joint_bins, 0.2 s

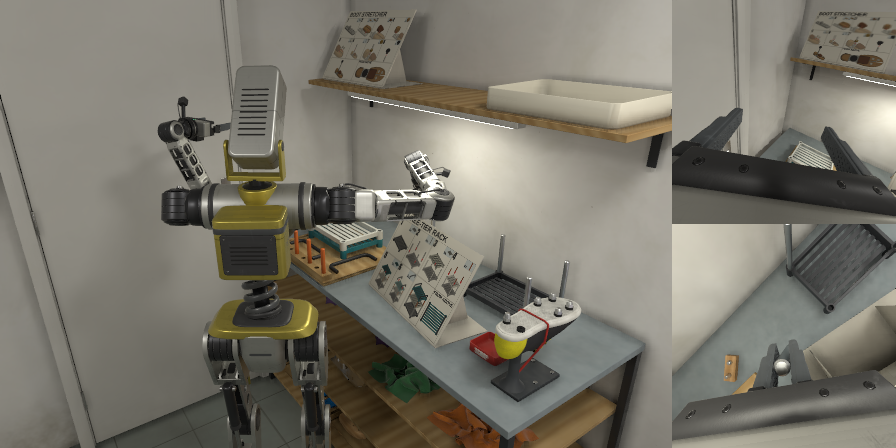R joints 65 68 -55 84 57 -102 93, 456 -535 250, 3 -39 -92, -100 -7 0, 15. L joints 63 -2 20 124 31 -109 -18, 491 220 575, 90 -43 -7, -43 -90 -7, 110. Torso joints 482. Base. Camera -1224 -275 914, 92 5 -38, 4 -100 -3

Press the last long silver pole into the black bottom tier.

117 145 132 130 135 129 144 0 128 128 128 128 128 128 128 255 128 128 128 128
